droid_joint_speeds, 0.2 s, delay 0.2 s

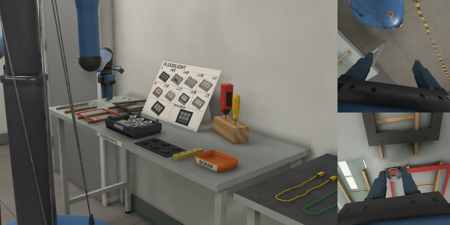R joints -2 -6 101 0 -94 -137, 398 -205 82, 1 0 -100, -66 -75 0, 36. L joints -3 -29 137 0 -108 2, 251 208 182, 0 0 -100, 0 100 0, 94. Torso joints 816. Base. Camera -1683 -728 557, 96 9 -26, 9 -100 0

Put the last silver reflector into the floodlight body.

[-0.06, -0.65, 0.58, -0.01, 0.05, -0.33, 0.71, 0.00, 0.02, -0.01, 0.00, -0.01, 0.00, 0.00, 0.000, 0.000, 0.000, 0.00]
